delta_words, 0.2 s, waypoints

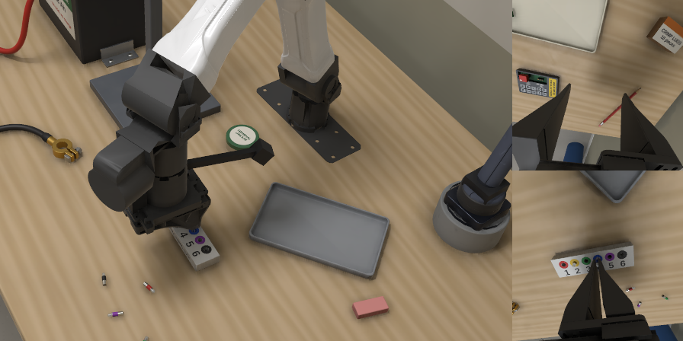R -15 813 647, 1 100 1, 51 1 -86, 4. L 233 741 221, 1 100 1, 57 0 -82, 75. Camera 849, 6 74 68, 100 -8 0

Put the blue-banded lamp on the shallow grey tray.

R right 22 up 41 away 2 tipaway 0 close 2
